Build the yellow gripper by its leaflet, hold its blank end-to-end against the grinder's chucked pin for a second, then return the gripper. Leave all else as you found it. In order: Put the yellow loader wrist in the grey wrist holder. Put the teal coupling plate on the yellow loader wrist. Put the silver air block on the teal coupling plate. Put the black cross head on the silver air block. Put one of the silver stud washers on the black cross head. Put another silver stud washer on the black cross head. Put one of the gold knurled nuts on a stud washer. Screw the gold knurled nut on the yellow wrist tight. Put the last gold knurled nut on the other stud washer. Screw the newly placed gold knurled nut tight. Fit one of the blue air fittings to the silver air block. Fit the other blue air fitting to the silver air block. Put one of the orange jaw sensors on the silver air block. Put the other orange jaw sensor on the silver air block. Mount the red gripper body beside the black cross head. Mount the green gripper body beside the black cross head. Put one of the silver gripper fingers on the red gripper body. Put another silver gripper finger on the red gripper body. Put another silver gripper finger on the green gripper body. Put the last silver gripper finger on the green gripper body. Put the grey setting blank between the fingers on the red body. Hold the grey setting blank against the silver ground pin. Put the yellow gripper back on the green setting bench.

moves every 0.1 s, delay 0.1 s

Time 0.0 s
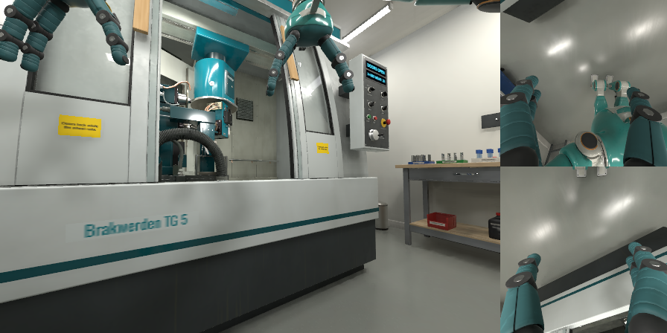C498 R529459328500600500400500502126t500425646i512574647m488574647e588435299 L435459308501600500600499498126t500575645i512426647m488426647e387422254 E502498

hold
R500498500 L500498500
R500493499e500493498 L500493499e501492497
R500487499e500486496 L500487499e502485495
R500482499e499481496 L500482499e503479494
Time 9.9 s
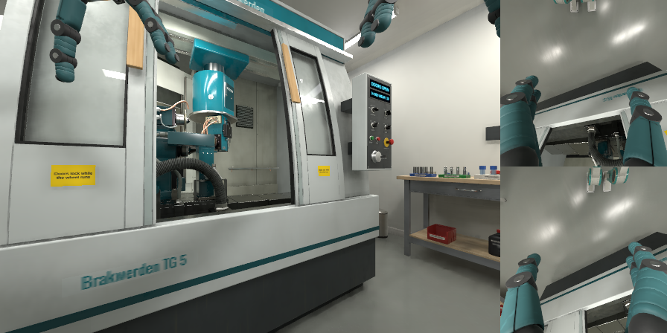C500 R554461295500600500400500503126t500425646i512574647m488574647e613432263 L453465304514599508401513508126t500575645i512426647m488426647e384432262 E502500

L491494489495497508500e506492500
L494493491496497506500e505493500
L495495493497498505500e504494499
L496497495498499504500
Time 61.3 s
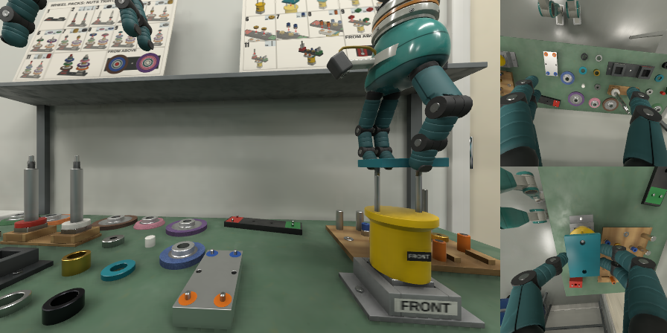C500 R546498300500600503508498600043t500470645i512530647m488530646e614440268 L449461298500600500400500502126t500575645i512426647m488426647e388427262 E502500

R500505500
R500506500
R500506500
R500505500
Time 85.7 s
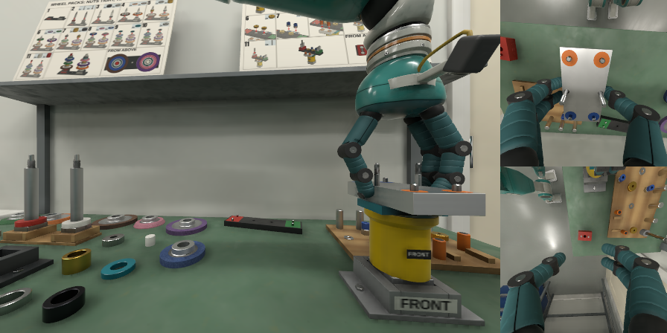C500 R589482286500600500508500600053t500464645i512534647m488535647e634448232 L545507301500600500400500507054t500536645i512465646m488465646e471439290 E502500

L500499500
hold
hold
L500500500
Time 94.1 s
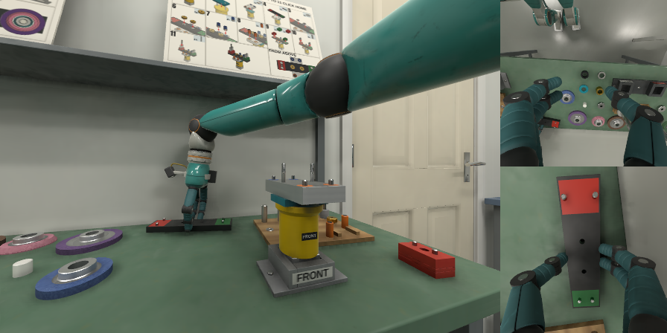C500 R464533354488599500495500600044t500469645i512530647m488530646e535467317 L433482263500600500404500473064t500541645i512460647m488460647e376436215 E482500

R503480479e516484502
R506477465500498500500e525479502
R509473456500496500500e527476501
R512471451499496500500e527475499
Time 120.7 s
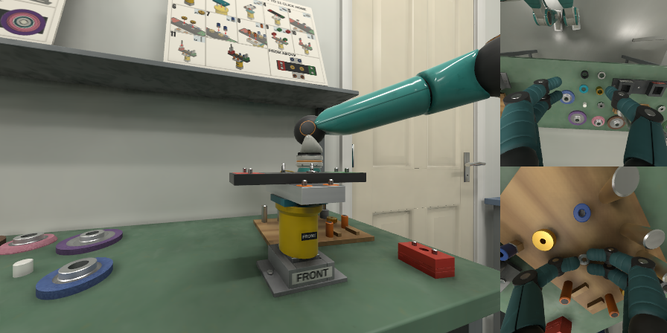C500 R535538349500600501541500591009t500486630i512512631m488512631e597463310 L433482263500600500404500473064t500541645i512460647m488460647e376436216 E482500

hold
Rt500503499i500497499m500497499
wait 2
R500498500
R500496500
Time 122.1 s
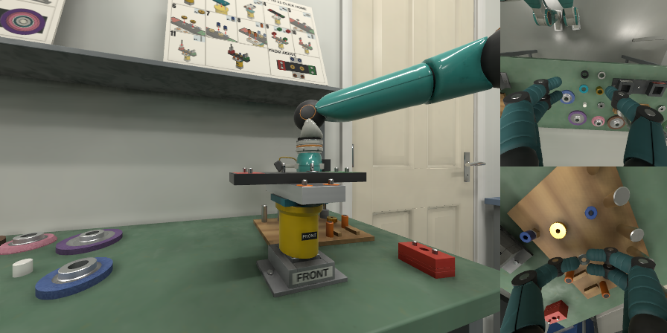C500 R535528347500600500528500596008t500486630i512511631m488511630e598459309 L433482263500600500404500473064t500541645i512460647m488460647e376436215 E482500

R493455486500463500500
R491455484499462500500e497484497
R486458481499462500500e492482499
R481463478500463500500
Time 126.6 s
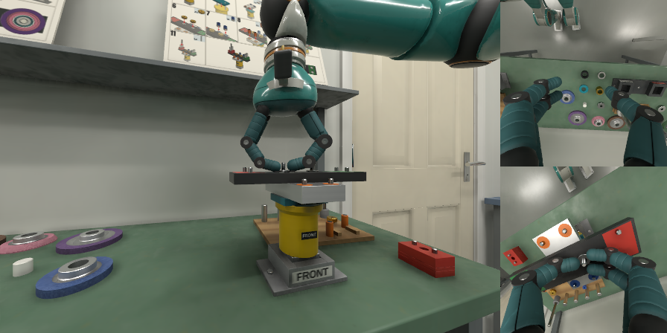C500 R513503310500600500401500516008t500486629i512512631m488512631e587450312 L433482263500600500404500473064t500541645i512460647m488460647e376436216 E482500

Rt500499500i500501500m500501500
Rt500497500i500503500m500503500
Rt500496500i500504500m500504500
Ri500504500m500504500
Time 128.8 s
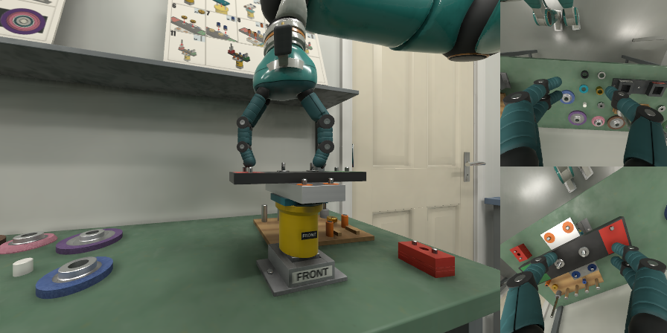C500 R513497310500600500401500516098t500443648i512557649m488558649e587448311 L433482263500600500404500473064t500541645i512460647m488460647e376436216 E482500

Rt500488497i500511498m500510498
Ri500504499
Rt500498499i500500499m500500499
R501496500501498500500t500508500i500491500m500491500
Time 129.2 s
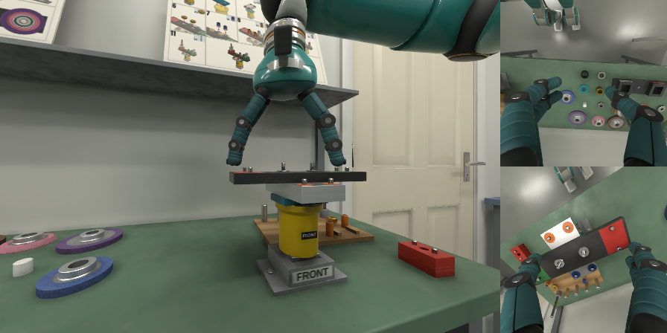C500 R513497310500600500401500516126t500426646i512573647m488573647e587448311 L433482263500600500404500473064t500541645i512460647m488460647e376436216 E482500

R501491500501494500500t500512500i500488500m500488500
R505482503500488500500t500511500i500489500m500489500
R511472507500481500500t500508499i500489499m500489499
R518464513500473500500t500506500i500489500m500489500
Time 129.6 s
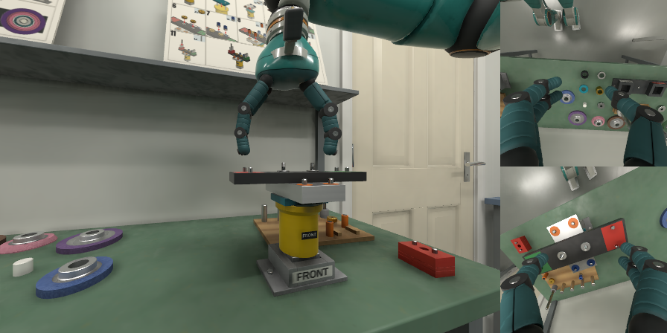C500 R514491311500600500400500503105t500438646i512561647m488560647e587447310 L433482263500600500404500473064t500541645i512460647m488460647e376436216 E482500

R525459518500467500500t500505500i500489500m500489500
R529460522500465499500t500506500i500488500m500488500e513488488
R530463525501465499500t500507500i500488500m500488500e515482484
R528472526501469500500t500508500i500488500m500488500e511486487
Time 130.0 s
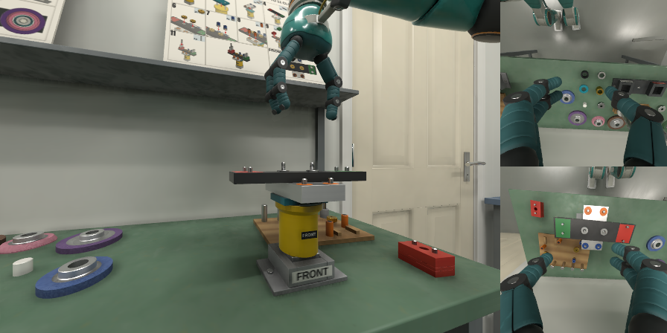C500 R525474319500600500410500457084t500445646i512547647m488546647e592443306 L433482263500600500404500473064t500541645i512460647m488460647e375436216 E482500

R524482527500473500500t500509500i500488500m500488500e509491490
R521494529500475499500t500509500i500488500m500488500e505497495
R519501530501476499500t500509500i500488500m500488500
R515509527501479499500t500509500i500489500m500489500
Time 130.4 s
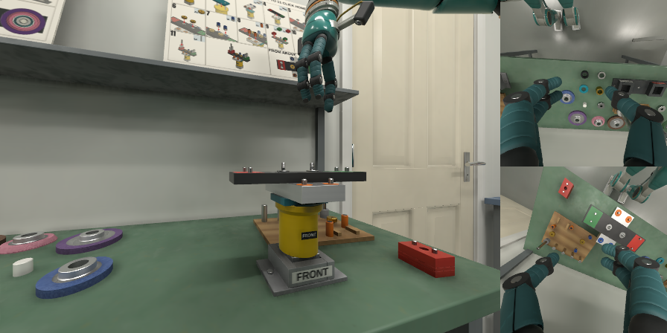C500 R535467331499600500434499425060t500455646i512533647m488532647e597439302 L433482263500600500404500473064t500541645i512460647m488460647e376436216 E482500

R509514522501482500500t500511500i500495500m500495500
R503522516501480500500t500512500i500496500m500496500
R497532512501476500500t500513500
R492542509500472500500t500502499i500496499m500496499
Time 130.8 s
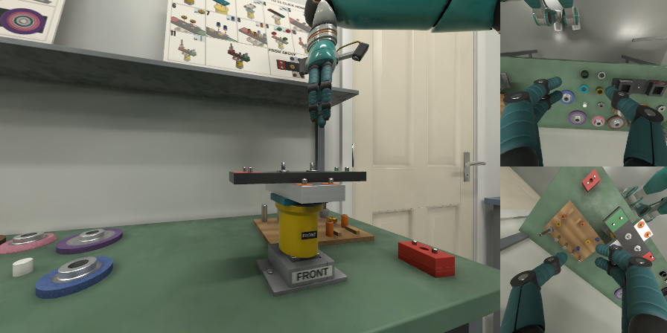C500 R538475340500600500460500408039t500468646i512525647m488524647e598443303 L433482263500600500404500473064t500541645i512460647m488460647e375436216 E482500

R487550506500467500500t500504498i500495499m500495499e500517507
R484555504501464500500t500503500i500499500m500501500e499517507
R483555502501464500500t500504500i500501500m500502500
R483555501500464500500
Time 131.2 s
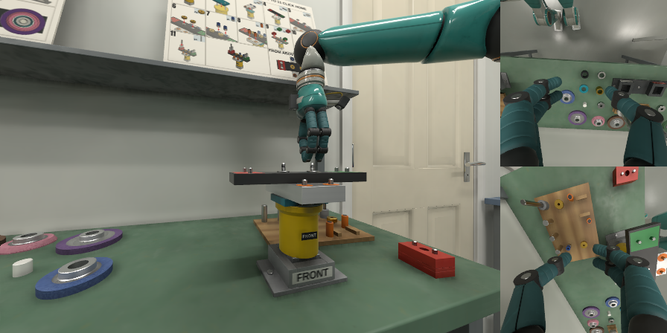C500 R533497342500600500509500400031t500474645i512522646m488522646e597451307 L433482263500600500404500473064t500541645i512460647m488460647e376436215 E482500

R482553501500463501500
R484549501500466501500
R486543500500471500500
R489532499501478500500
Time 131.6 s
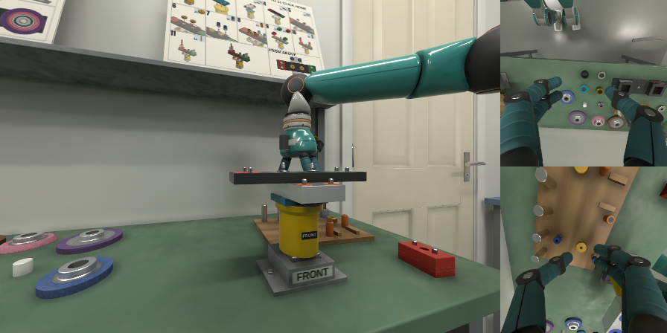C500 R526519342500600499557499418031t500475645i512523646m488524646e594461311 L433482263500600500404500473064t500541645i512460647m488460647e375436215 E482500

R494521499501486500500
R497510500500493501500
R499504500
R500500500500499500500
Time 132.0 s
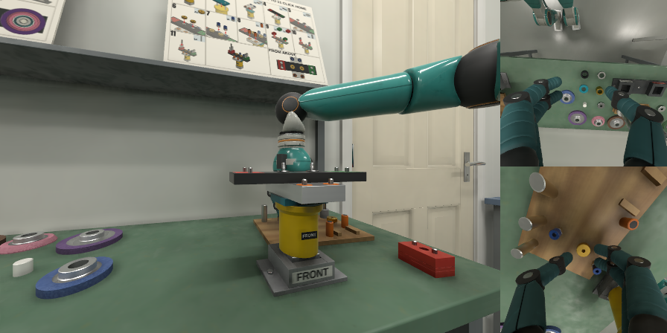C500 R523527342499600499571500430031t500475645i512523646m488524646e591466313 L433482263500600500404500473064t500541645i512460647m488460647e376436216 E482500

R500500500
hold
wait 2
R500501500
R500503501
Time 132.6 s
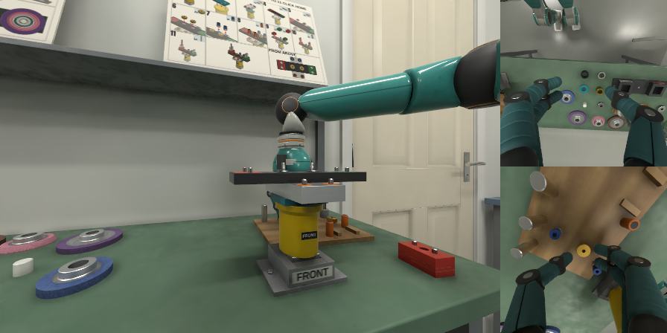C500 R523527342500600499572500430031t500475645i512523646m488524646e591466313 L433482263500600500404500473064t500541645i512460647m488460647e376436216 E482500

R499506501501501500500
R499509501
R500510500
R500510499
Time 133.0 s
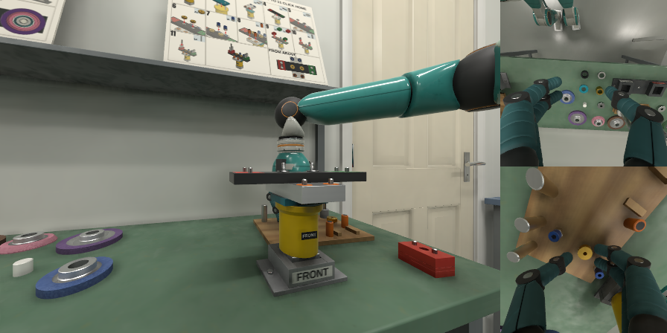C500 R523531343500600500571500429031t500475645i512523646m488524646e591467314 L433482263500600500404500473064t500541645i512460647m488460647e376436216 E482500

R500508500
R500505500
hold
hold
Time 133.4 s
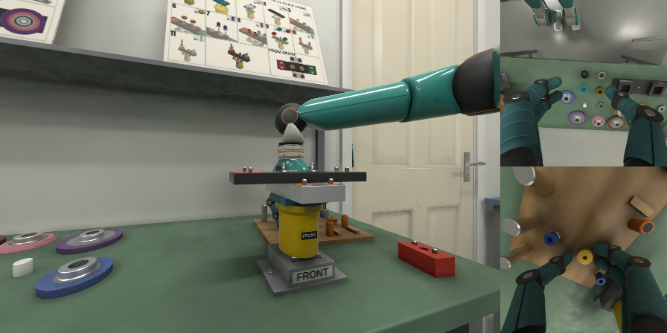C500 R523533342500600500571500429031t500475645i512523646m488524646e591469314 L433482263500600500404500473064t500541645i512460647m488460647e376436216 E482500

hold
Rt500505500i500496500m500496500
hold
Rt500505500
Rt500505500i500496500m500496500
Rt500505500i500496500m500496500
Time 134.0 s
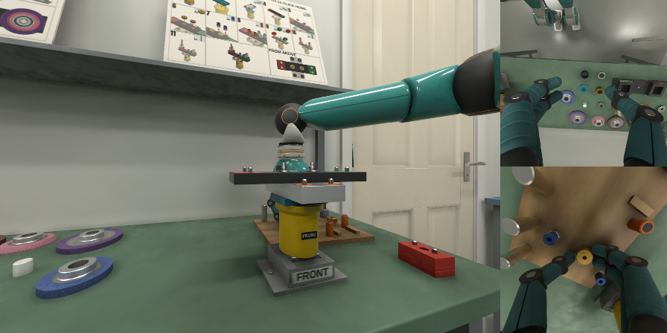C500 R523533342500600500571500429023t500480645i512520646m488520646e591469314 L433482263500600500404500473064t500541645i512460647m488460647e376436216 E482500

Rt500505500i500496500m500496500
Rt500499500i500501500m500496500
Rt500503499i500499500m500499500
Rt500507497i500495498m500496498
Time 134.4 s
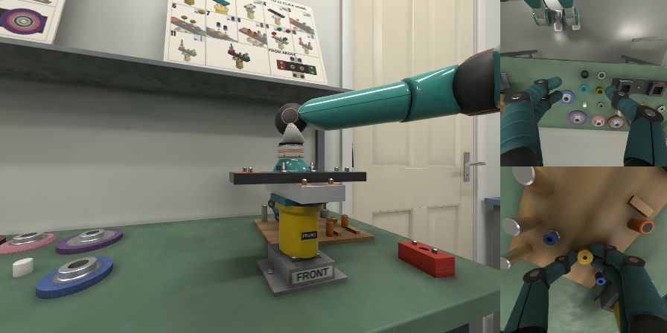C500 R523533342500600500571500429018t500482646i512518647m488517647e591469314 L433482263500600500404500473064t500541645i512460647m488460647e376436216 E482500

Rt500511496i500493498m500494498
R500497500t500508497i500495498m500495498
R500492500i500494498
R501485500m500494498
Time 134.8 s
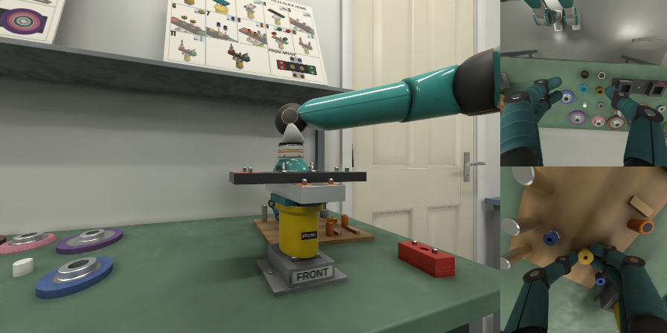C500 R523532342500600500571500429016t500484645i512517646m488517646e591468313 L433482263500600500404500473064t500541645i512460647m488460647e376436216 E482500

R502478499
R504468497t500508497
R506457495
R506451492e506477493
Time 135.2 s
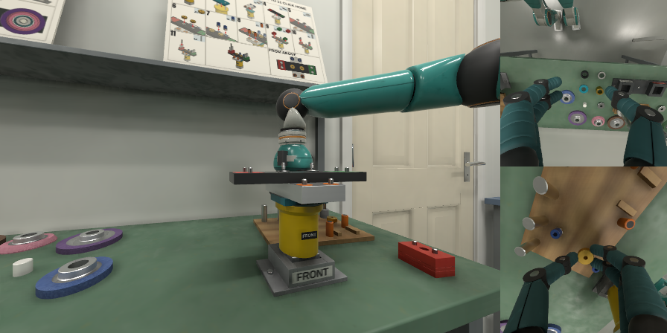C500 R524521342500600501571501429016t500484645i512517646m488517646e593463312 L433482263500600500404500473064t500541645i512460647m488460647e376436215 E482500

R504451487499501500500i500493498m500493498e503476494
R501456481
R497463475t500509497
R494469470i500492498m500492498
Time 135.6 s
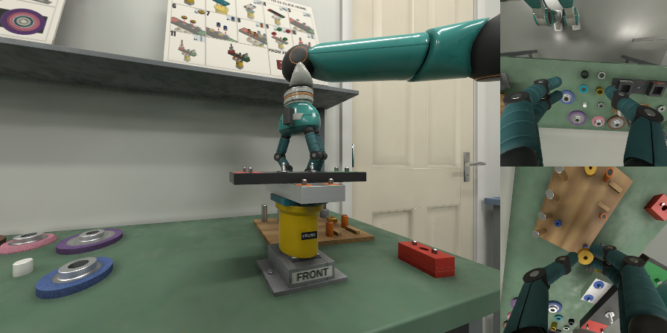C500 R525503336500600500570500429016t500484645i512517646m488517646e594456310 L433482263500600500404500473064t500541645i512460647m488460647e375436216 E482500

R491475465t500510496m500492497
R491483463500501500500
R493492465
R496499471e501493497
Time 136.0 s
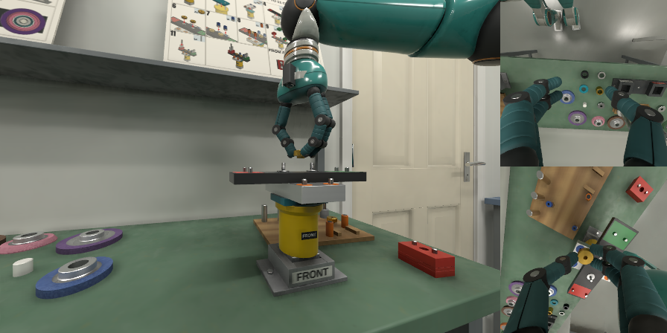C500 R522492322500600501570501428016t500484645i512517646m488517646e594451309 L433482263500600500404500473064t500541645i512460647m488460647e376436216 E482500

R498502480499500500500
R500503489
R500502496
hold
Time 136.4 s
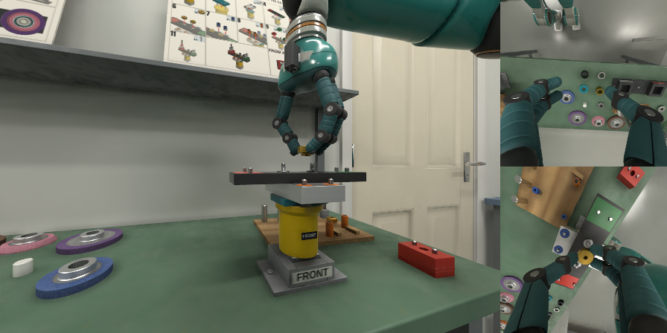C500 R522492312500600500570500428016t500484645i512517647m488517646e594449308 L433482263500600500404500473064t500541645i512460647m488460647e376436216 E482500

hold
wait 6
R501501500
R502501501
R503502501
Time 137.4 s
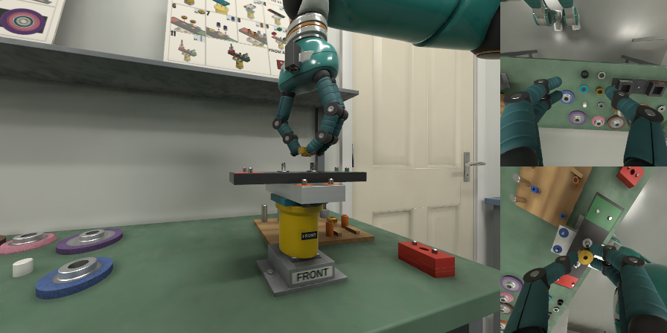C500 R522493312500600500570500428016t500484645i512517647m488517646e595449308 L433482263500600500404500473064t500541645i512460647m488460647e376436215 E482500

R504502502
R504503502
R504503501
R503504501
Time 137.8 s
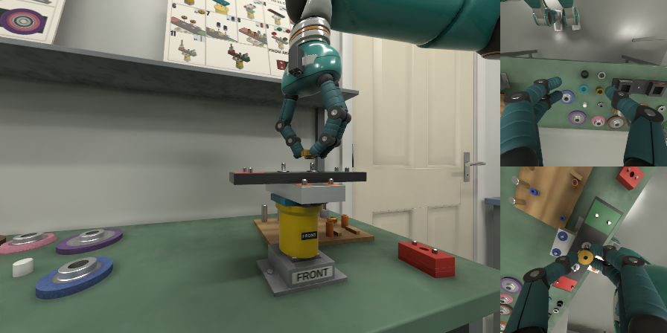C500 R523494313500600500570500428016t500484645i512517647m488517646e596450307 L433482263500600500404500473064t500541645i512460647m488460647e376436216 E482500

R501505500
R500505500
R500505500
R500505500
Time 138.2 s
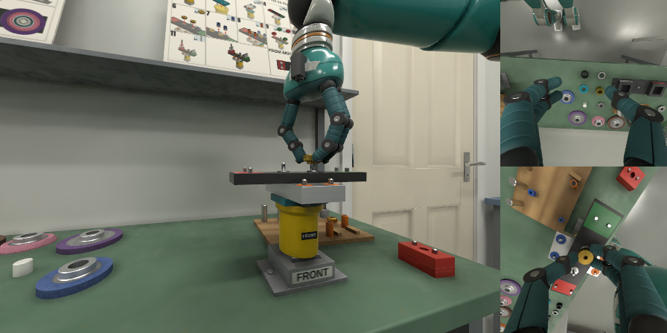C500 R524496313500600500570500428016t500484645i512517647m488517646e597451307 L433482263500600500404500473064t500541645i512460647m488460647e376436215 E482500

R500504500
R499503500
hold
R500500500
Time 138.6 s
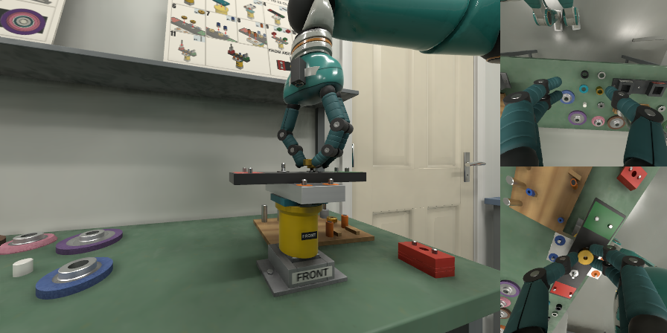C500 R524497313500600500570500428016t500484645i512517646m488517646e597451307 L433482263500600500404500473064t500541645i512460647m488460647e375436216 E482500

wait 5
R500500500500522500500t500512496i500489496m500490497
R501500501500545500500t500521490i500483492m500483493
R501500501500554500500t500527486i500478490m500479491
R501500501500554500500m500478490e502492496
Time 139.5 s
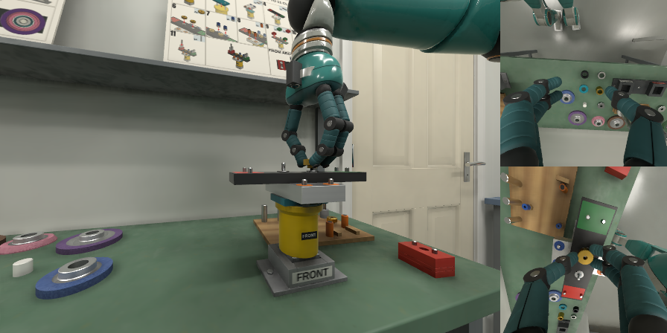C500 R524497313500600500534500406014t500485645i512516646m488516646e597450307 L433482263500600500404500473064t500541645i512460647m488460647e376436216 E482500

R502500500500554500500
R502500500500555500500
R502500500499554500500
R501500499499554500500e503493496
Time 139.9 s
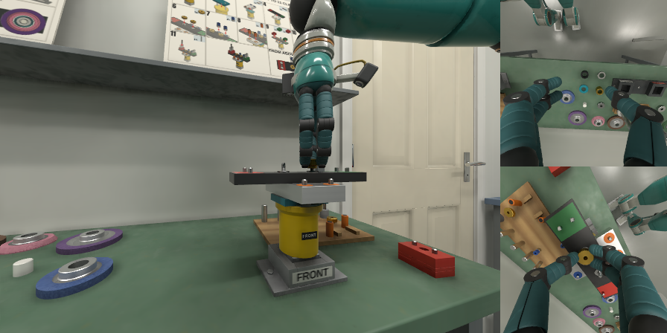C500 R525497314500600500465500406014t500485645i512516646m488516646e598448305 L433482263500600500404500473064t500541645i512460647m488460647e376436216 E482500

R501500499500554500500
R501500499500554500500
R501500499500555500500
R501500498500555500500
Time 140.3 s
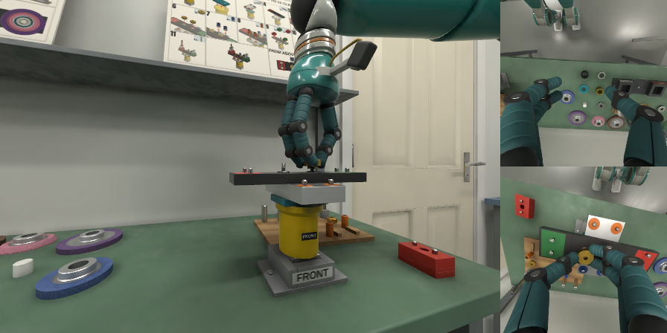C500 R525497313500600500408500460014t500485645i512516646m488516646e598446304 L433482263500600500404500473064t500541645i512460647m488460647e376436215 E482500

R501500498500554500500e501493496
R500500499499554500500
R500500499499554500500
R499500498500554500500
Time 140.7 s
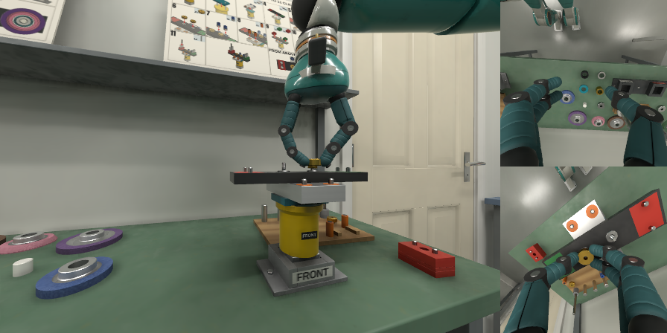C500 R525497312500600500412500548014t500485645i512516646m488516646e599443303 L433482263500600500404500473064t500541645i512460647m488460647e376436216 E482500

R499500498500554500500e499493497
R499500499500555500500
R499500499500555500500
R498500500500554500500
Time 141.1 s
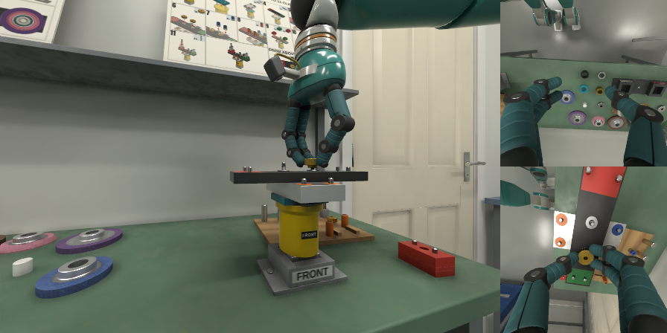C500 R525497312500600500464500593014t500485645i512516646m488516646e598441302 L433482263500600500404500473064t500541645i512460647m488460647e376436216 E482500

R498500500500554501500e499493497
R499500500500554501500
R498500500500554500500
R498500501499554500500
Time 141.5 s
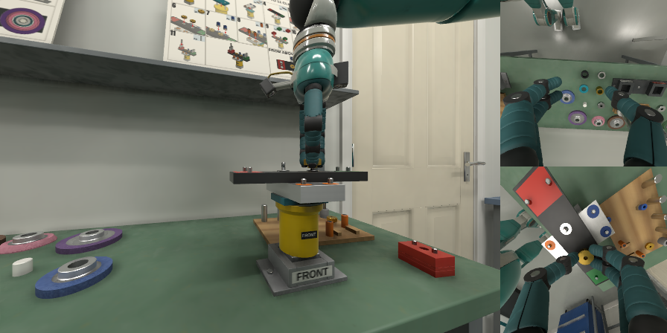C500 R524497312500600500542500591014t500485645i512516646m488516646e598439301 L433482263500600500404500473064t500541645i512460647m488460647e375436216 E482500

R499500501500554500500e498492497
R499500501500551500500
R499500501500532500500
R500500500500512500500
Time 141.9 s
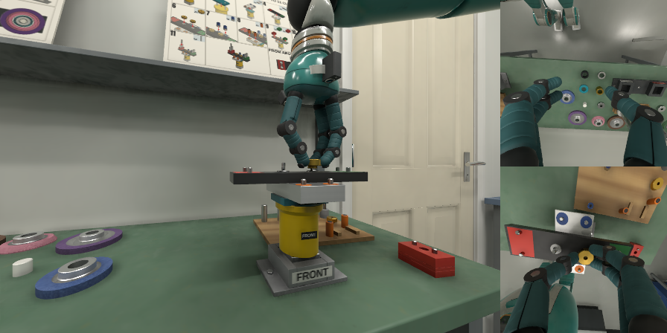C500 R524497312500600500594500534014t500485645i512516646m488516646e597437301 L433482263500600500404500473064t500541645i512460647m488460647e376436216 E482500

hold
hold
R499499500t500520490i500484493m500483493
R499498500500496500500t500507497i500494498m500494498
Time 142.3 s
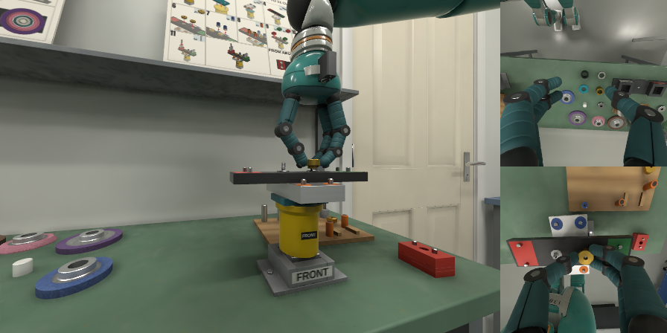C500 R524497312500600500597500524014t500485645i512516646m488516646e597437300 L433482263500600500404500473064t500541645i512460647m488460647e376436216 E482500

R500498499500477500500t500499500i500501500m500501500
R501499499500456500500t500498500i500502500m500502500
R501499499500447500500t500497500i500503500m500503500e502504501
R501499499500445500500t500497500i500503500m500504500
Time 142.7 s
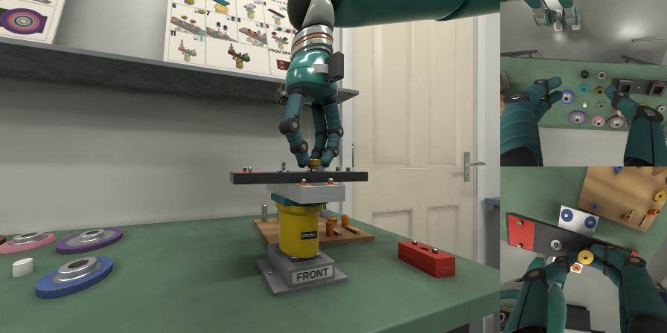C500 R524497312500600500578500563019t500482645i512519646m488518646e597438301 L433482263500600500404500473064t500541645i512460647m488460647e375436215 E482500

R501500499500445500500t500497500
R502501499499445499500i500501500
R502501500500445499500t500497500e501503501
R501500500500444500500i500501500
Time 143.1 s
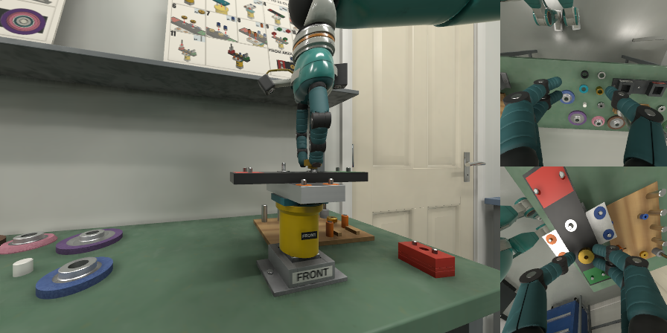C500 R524497312501600500508500600025t500479645i512521646m488522646e598440302 L433482263500600500404500473064t500541645i512460647m488460647e376436215 E482500

R501500500500444500500
R502500501500445500500t500499500
R502500502500445500500e501504501
R501500502500445499500
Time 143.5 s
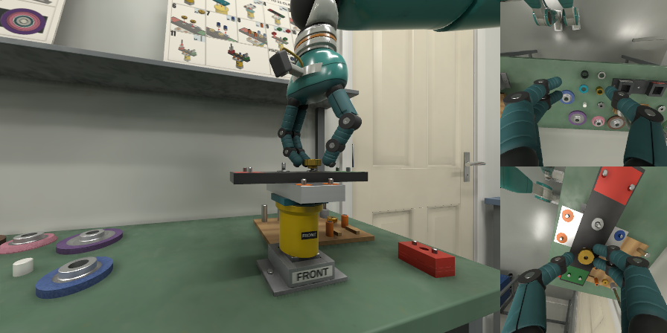C500 R525497312500600500432500573028t500477645i512522646m488522646e598442303 L433482263500600500404500473064t500541645i512460647m488460647e376436216 E482500

R501500501500445499500
R500500501500445500500
R500500502500444500500e499504502
R500500502500444499500
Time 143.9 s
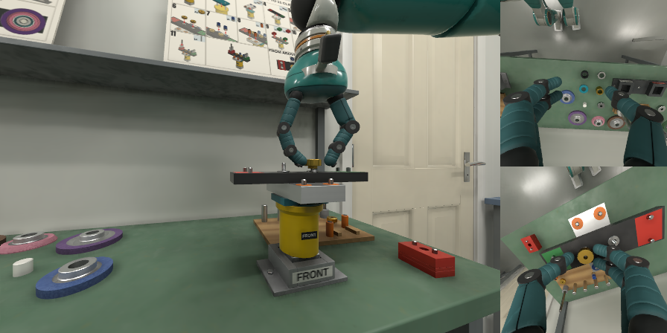C500 R525497313500600500400500500028t500477645i512522646m488522646e598445304 L433482263500600500404500473064t500541645i512460647m488460647e376436216 E482500

R499500501500445499500
R499501501500445500500e499504502
R499500501500444500500
R499500501500445500500
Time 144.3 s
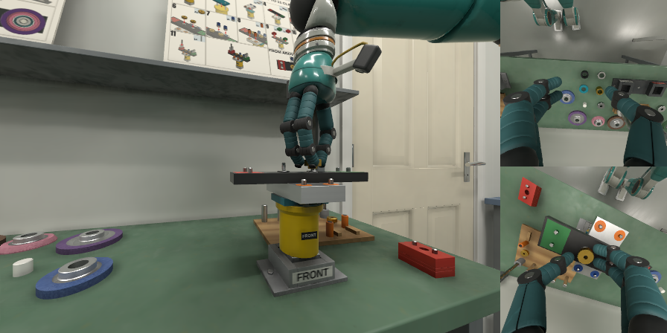C500 R525497313501600501432501427028t500477645i512522646m488522646e598447305 L433482263500600500404500473064t500541645i512460647m488460647e376436215 E482500

R498500501500445500500
R498500500500445500500e498505503
R498500500500444499500
R498500500500444499500e497503503
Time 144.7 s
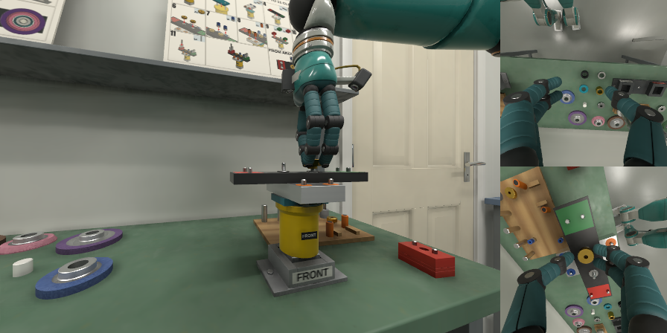C500 R524497314500600501508501400028t500477645i512522646m488522646e597449306 L433482263500600500404500473064t500541645i512460647m488460647e376436215 E482500

R498501499500445500500
R499501499500445500500
R499501499500445500500
R499501499500449500500e501503501
